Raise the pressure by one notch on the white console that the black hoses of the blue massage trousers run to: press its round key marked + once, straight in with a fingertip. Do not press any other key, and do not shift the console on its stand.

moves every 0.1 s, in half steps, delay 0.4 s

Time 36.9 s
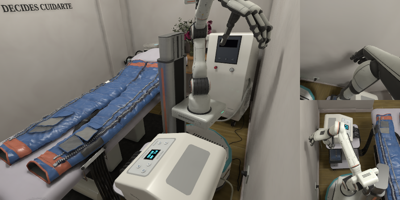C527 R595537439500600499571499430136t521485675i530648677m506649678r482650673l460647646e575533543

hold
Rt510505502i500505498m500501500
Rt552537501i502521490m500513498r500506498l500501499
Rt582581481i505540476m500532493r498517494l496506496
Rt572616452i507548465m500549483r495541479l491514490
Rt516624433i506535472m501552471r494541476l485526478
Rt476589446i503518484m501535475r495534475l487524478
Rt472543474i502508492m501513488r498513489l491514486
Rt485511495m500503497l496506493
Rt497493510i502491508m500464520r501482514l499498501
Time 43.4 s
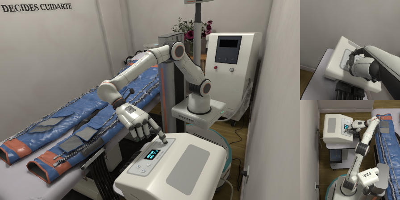C527 R485627401522596486569474432000t546611634i541656673m508557591r486553584l469553578e527548485

R508510498i501498501
Ri501500501
R502498499i501498501
R497482505i501499501
R490458509i501500500
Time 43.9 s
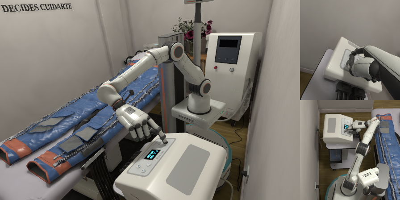C527 R485628401525596485568472433000t546611634i540656672m508557591r486553584l469553578e526548485

R483442513i500501500
R478430511
R476424505i499501500
R476424497
R478428488
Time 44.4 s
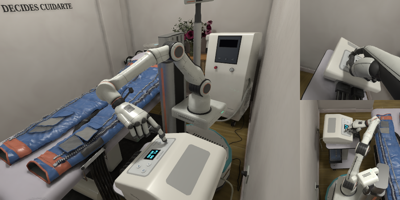C527 R484622402523596487569474432000t546611634i542655673m508557591r486553584l469553578e527548486

R483438478
R489452470
R495468470
R497480478
R500490487
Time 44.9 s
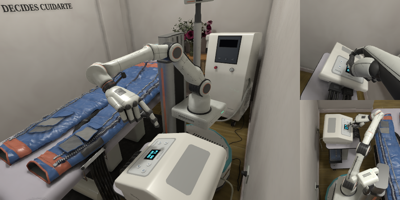C527 R477602401522597487569475432000t546611634i541656673m508557591r486553584l469553577e522551484

R501496496
hold
hold
hold
hold
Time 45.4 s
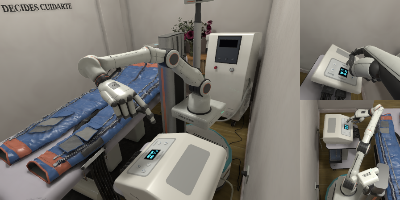C527 R475596396522597488569475432000t546611634i541656673m508557591r486553584l469553578e519556481

hold
hold
R504496499
hold
R502498501
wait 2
Rt500489513i498499501m500498508r500499502
Rt494453538i494496503m500501536r500495519l502496507
Rt486413544i491493504m499532573r498514564l502497540
Rt480400529i491493503m498574575r495563586l497532572
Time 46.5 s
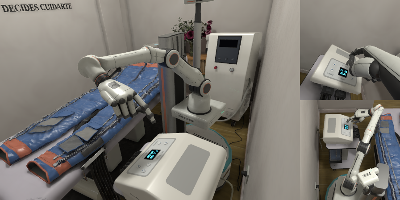C527 R475595396522597487569475432000t546611634i541656673m508557591r486553584l469553578e519556481

Rt481422507m498587549r496597566l487585563
Rt487454496m499562516r498586525l490590530
Rt494478496m500529501l496563497
Rt498490497l501521493
Rm500504499l501508496
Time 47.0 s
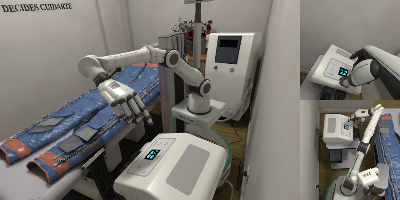C527 R475595396522597487569475432087t531518681i531649676m506603673r483584664l467562637e519556481

Rl500505497
Rl500504498
Rt500499500
Rt500499500
hold
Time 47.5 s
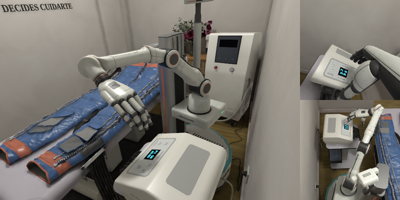C527 R475595396522597487569475432136t522485675i530648677m506649678r482650672l461644647e519556481

hold
hold
hold
hold
hold
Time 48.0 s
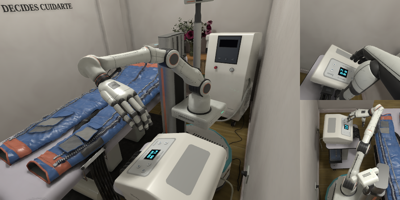C527 R475595396522597487569475432136t522484675i530648677m506649678r482650672l461647646e519556481

hold
hold
hold
hold
hold
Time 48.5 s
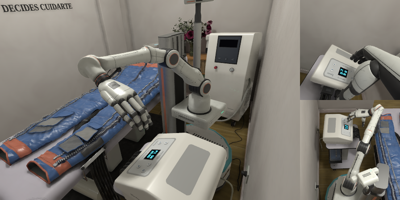C527 R475595396522597487569475432136t522484675i530648677m506649678r482650672l461647646e519556481

done
